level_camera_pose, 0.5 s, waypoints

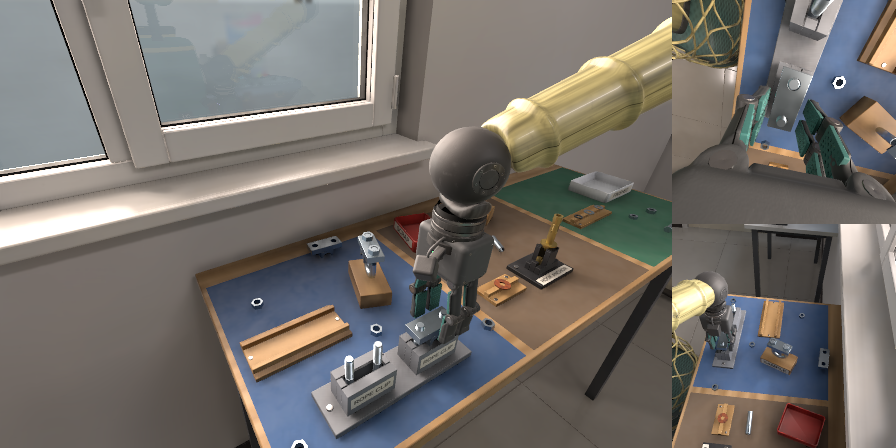R 151 377 374, 0 100 -1, -51 1 86, 46. Camera 465, 0 51 86, 100 1 0
R538594343500600499449501586046

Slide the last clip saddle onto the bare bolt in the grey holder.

R532579351500600499449501586069
